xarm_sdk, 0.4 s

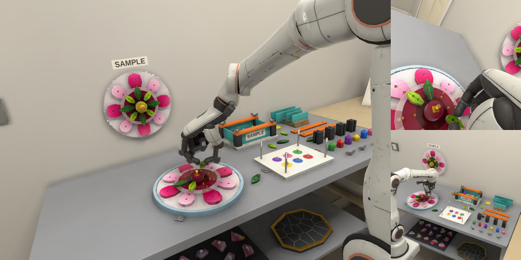R 567 82 55, -2 -1 -100, 66 75 -2, 4, tips 25 49 155, 26 84 157, 9 64 89, -14 60 80, -31 59 73. Base. Camera -64 338 426, 88 -34 -34, -39 -91 -11
arm.set_servo_cartesian([567.2, 81.8, 55.2, -178.6, -0.6, 138.9])
arm.set_gripper_position(23)
arm.move_thumb(24.7, 49.1, 154.6)
arm.move_index(25.5, 83.9, 156.5)
arm.move_middle(9.1, 64.1, 89.0)
arm.move_ring(-14.0, 60.0, 79.8)
arm.move_little(-31.0, 59.4, 72.6)
base.move(0.0, 0.0, 0.0)

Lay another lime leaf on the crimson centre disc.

arm.set_servo_cartesian([571.3, 86.0, 51.4, -180.0, -0.1, 137.4])
arm.set_gripper_position(0)
arm.move_thumb(25.4, 55.1, 151.7)
arm.move_index(26.6, 78.0, 153.6)
arm.move_middle(9.2, 64.1, 88.9)
arm.move_ring(-14.2, 60.3, 79.4)
arm.move_little(-30.3, 59.0, 73.0)
base.move(0.0, 0.1, 0.0)
